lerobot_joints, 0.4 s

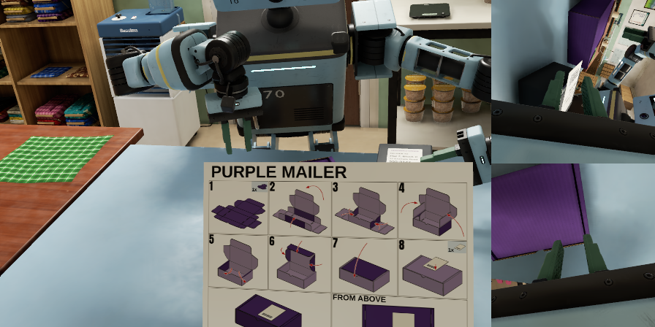R joints 138 21 -81 84 99 -105 51, 558 -91 163, -1 -1 -100, 24 -97 1, 31. L joints 108 57 -72 67 150 -93 -3, 558 309 88, -19 -92 -34, -7 -33 94, 27. Torso joints 249. Base. Camera 1635 67 695, -88 -12 -47, -8 99 -10
{"right_j1.pos": 137.7, "right_j2.pos": 21.1, "right_j3.pos": -81.0, "right_j4.pos": 83.8, "right_j5.pos": 99.3, "right_j6.pos": -104.6, "right_j7.pos": 50.5, "right_grip.pos": 28, "left_j1.pos": 108.4, "left_j2.pos": 57.0, "left_j3.pos": -71.9, "left_j4.pos": 66.7, "left_j5.pos": 150.1, "left_j6.pos": -92.6, "left_j7.pos": -2.6, "left_grip.pos": 25, "t1.pos": 249.0, "forward.pos": 0.0, "left.pos": 0.0, "turn_left.pos": 0.0}

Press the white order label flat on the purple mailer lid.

{"right_j1.pos": 137.4, "right_j2.pos": 21.1, "right_j3.pos": -81.2, "right_j4.pos": 83.8, "right_j5.pos": 99.1, "right_j6.pos": -104.3, "right_j7.pos": 50.5, "right_grip.pos": 28, "left_j1.pos": 103.5, "left_j2.pos": 56.3, "left_j3.pos": -68.1, "left_j4.pos": 70.2, "left_j5.pos": 149.2, "left_j6.pos": -89.1, "left_j7.pos": -2.1, "left_grip.pos": 12, "t1.pos": 251.7, "forward.pos": 0.0, "left.pos": -0.1, "turn_left.pos": 0.0}
